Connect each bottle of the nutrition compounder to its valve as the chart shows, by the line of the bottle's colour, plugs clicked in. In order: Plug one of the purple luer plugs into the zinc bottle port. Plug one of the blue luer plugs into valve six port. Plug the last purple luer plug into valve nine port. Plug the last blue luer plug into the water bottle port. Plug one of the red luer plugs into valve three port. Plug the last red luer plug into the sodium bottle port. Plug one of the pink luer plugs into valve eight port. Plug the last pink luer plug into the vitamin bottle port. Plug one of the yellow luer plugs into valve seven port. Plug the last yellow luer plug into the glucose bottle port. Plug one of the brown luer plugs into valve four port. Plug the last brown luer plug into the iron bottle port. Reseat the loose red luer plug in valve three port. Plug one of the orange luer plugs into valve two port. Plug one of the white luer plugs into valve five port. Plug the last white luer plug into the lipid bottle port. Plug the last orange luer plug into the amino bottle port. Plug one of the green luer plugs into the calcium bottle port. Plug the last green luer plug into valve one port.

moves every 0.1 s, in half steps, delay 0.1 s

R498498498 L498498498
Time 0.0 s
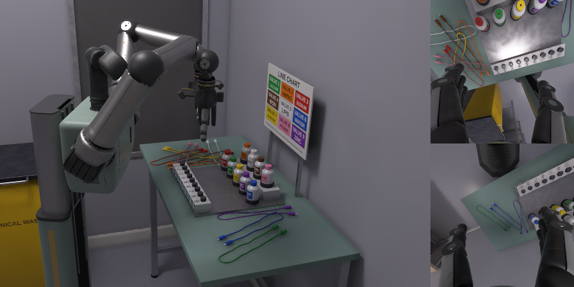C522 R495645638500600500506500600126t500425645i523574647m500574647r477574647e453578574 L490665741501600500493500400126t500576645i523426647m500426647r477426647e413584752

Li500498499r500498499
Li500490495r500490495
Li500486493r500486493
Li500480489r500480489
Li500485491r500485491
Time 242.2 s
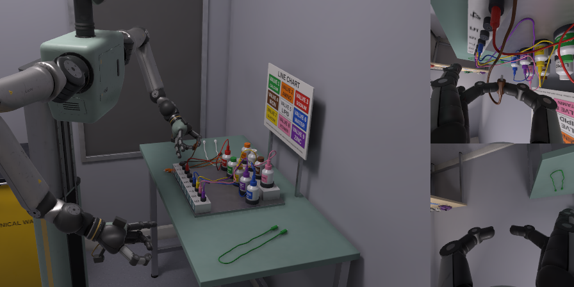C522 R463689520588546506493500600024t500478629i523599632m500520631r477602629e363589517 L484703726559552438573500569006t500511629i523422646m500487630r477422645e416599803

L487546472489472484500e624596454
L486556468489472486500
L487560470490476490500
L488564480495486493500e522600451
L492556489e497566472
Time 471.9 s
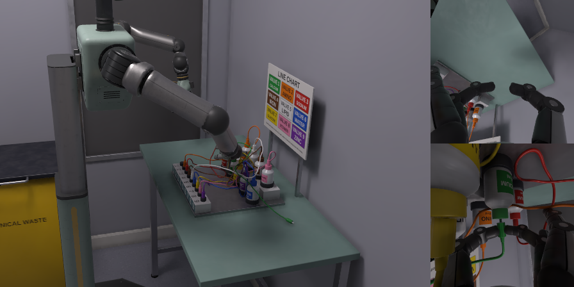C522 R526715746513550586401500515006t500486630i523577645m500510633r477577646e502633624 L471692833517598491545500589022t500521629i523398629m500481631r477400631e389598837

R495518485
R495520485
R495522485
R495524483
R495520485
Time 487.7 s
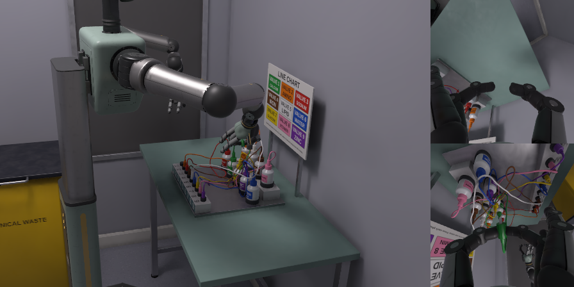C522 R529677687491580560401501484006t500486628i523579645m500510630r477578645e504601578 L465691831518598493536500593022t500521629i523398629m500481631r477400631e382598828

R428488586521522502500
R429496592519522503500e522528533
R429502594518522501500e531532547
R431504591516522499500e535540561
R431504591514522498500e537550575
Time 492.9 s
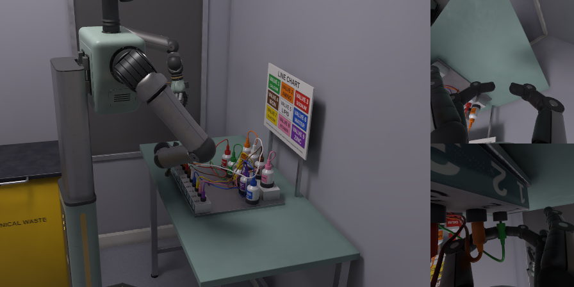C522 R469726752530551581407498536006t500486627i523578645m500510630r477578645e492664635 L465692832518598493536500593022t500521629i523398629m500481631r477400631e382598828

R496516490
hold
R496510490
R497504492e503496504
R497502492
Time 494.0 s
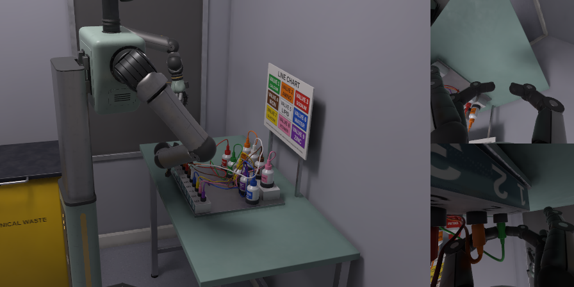C522 R469727752530552580407499536006t500486628i523578645m500510630r477578645e492663636 L465692832518598493536500593022t500521629i523398629m500481631r477400631e382598828

hold
R499498496
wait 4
Rt500511494i500507496m500482488r500507496
Rt500502499i500516491m500496497r500518489
Rt500496501i500518489m500506500
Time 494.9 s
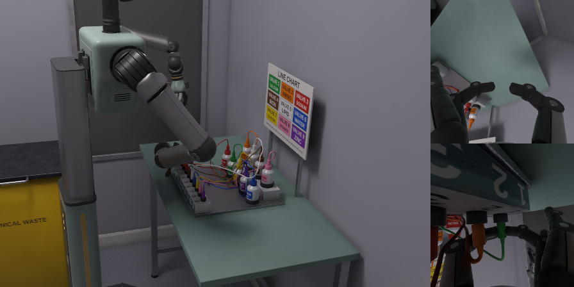C522 R469726752530552580407499536007t500486628i523584642m500511630r477584642e492663636 L465692832518598492536500593022t500521629i523398629m500481631r477400631e382598828

Rt500495501i500514491m500507500r500514491
Rt500495501i500511492m500506500r500510493
Ri500508494r500507494
Rt500497500m500501500r500505496
hold
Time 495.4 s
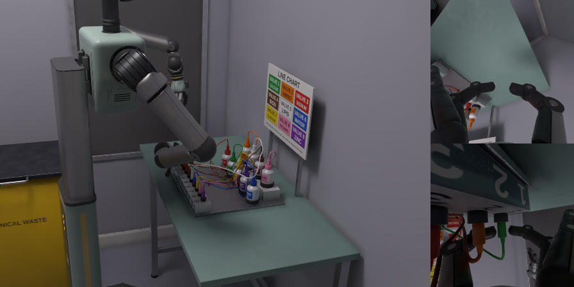C522 R469726752530552580407499536019t500481629i523602630m500518630r477600631e492663636 L465692832518598493536500593022t500521629i523398629m500481631r477400631e382598828

Rm500499500
hold
hold
R498496498t500501500
R495486495
R494474489
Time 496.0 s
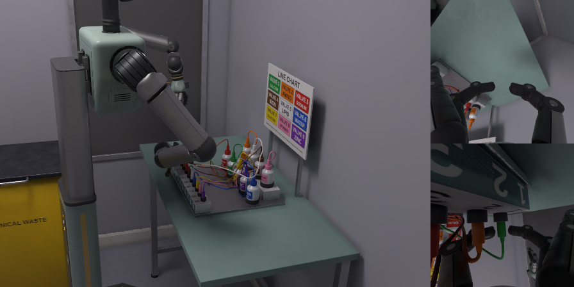C522 R469726752530552580407499536020t500480629i523603629m500517630r477603629e492663636 L465692832518598492536500593022t500521629i523398629m500481631r477400631e382598828

R496458487t500502500
R496444487500502498500
R493440485
R491442481500502498500e512490498
R492450479e510492498
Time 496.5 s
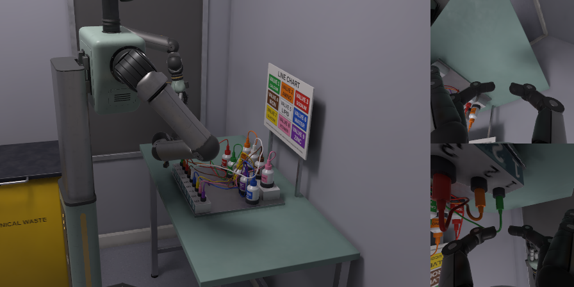C522 R468711748531552580407500537018t500482629i523603629m500517630r477603629e496660633 L465692832518598492536500593022t500521629i523398629m500481631r477400631e382598828

R492460479502502500500e503496495
R494478487502502500500
R495492495
hold
hold
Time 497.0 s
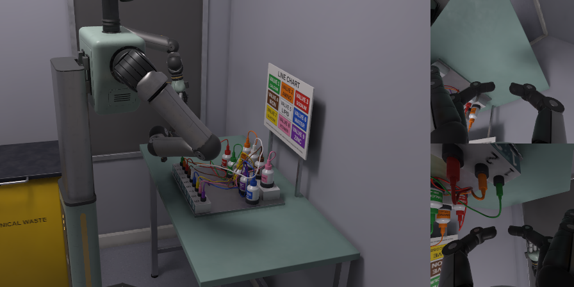C522 R467706745532551580407500538018t500482629i523603629m500517630r477603629e496660632 L465691832518598493536500593022t500521629i523398629m500481631r477400631e382598828

hold
hold
R501498496
hold
R500498498
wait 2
R501494494498500500500
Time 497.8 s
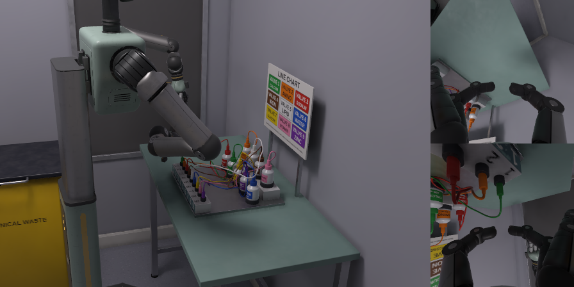C522 R467706745532551580407500538018t500482629i523603629m500517630r477603629e496660632 L465692832518598492536500593022t500521629i523398629m500481631r477400631e382598828

R515470479494496501500
R532444462490490504500
R545440445487486506500e570404423
R554448436487486504500e571382419
R562456426485486505500e554374415
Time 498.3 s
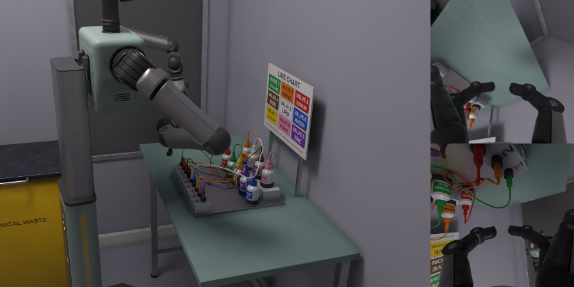C522 R473697738526557578405500532017t500482629i523603629m500517630r477603629e506647621 L465692832518598492536500593022t500521629i523398629m500481631r477400631e382598828

R569460417483484505500e536368406
R573466408483484505500e516374406
R573474408483486505500
R577476407481486505500
R577478407483486505500
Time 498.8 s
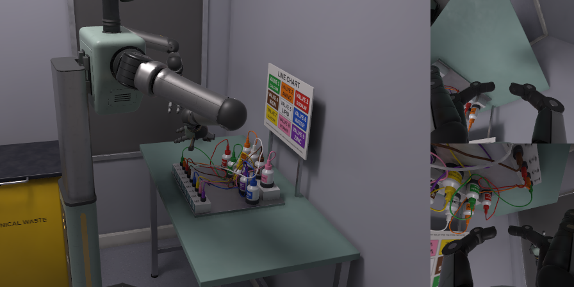C522 R492687717514569571402501518017t500482629i523603629m500517630r477603629e513616596 L465692832518598492536501593022t500521629i523398629m500481631r477400631e382598828

R579482407484486503500
R577486407484488503500e461452442
R578486409484488503500e465460449
R578486409486488502500e466470459
R579488407486488500500
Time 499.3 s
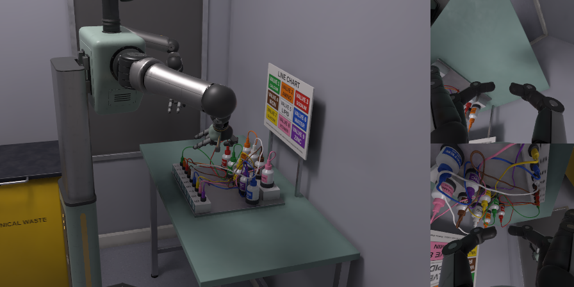C522 R513683692504579562400500506017t500482629i523603629m500517630r477603629e503600576 L465691831518598493536500593022t500521629i523398629m500481631r477400631e382598828

R578490409488490500500
R578492409488490500500
R578494409488490500500
R578492409490492500500
R576494410490492500500
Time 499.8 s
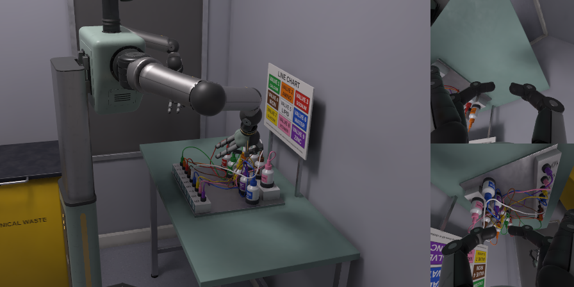C522 R537680665497586552400500495017t500482629i523603629m500517630r477603629e495596569 L465691831518598493536500593022t500521629i523398629m500481631r477400631e382598828

R577496407489492498500
R576496412489492498500e519486515
R574496412492494499500e522486523
R574496414492494499500e530488529
R564500424494496499500e530492529
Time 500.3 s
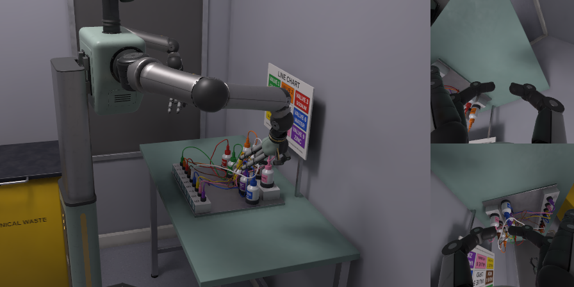C522 R558679640494589545401500488017t500482629i523603629m500517630r477603629e499593572 L465691831518598493536500593022t500521629i523398629m500481631r477400631e382598828

R554498436496496499500e530492529
R533498456496498499500
R513498481
hold
hold
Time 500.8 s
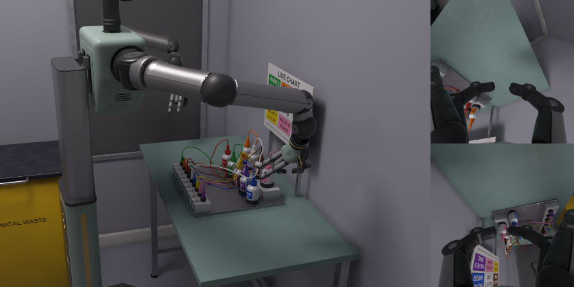C522 R569679628494590542401500485017t500482629i523603629m500517630r477603629e503592576 L465691831518598493536500593022t500521629i523398629m500481631r477400631e382598828

R498498500
hold
hold
hold
hold
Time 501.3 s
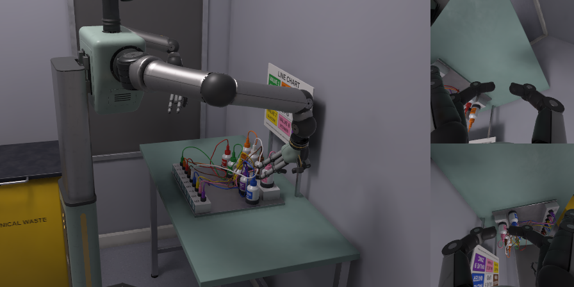C522 R569679628494591542401500485017t500482629i523603629m500517630r477603629e503592576 L465691831518598493536500593022t500521629i523398629m500481631r477400631e382598828

hold
hold
hold
hold
hold
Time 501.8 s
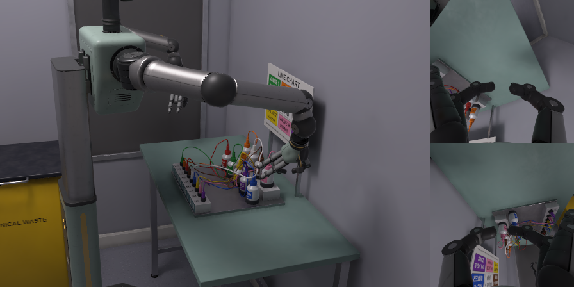C522 R569679628494591542401500485017t500482629i523603629m500517630r477603629e503592576 L465691831518598493536500593022t500521629i523398629m500481631r477400631e382598828

hold
hold
hold
hold
hold
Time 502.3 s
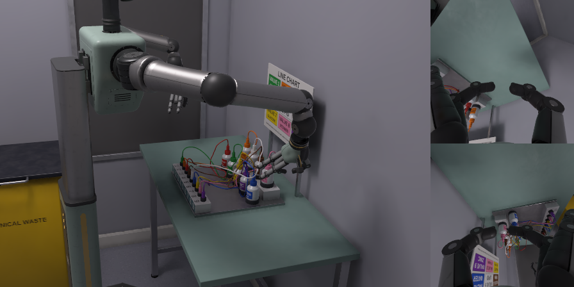C522 R569679628494591542401500485017t500482629i523603629m500517630r477603629e503592576 L465691831518598493536500593022t500521629i523398629m500481631r477400631e382598828

done
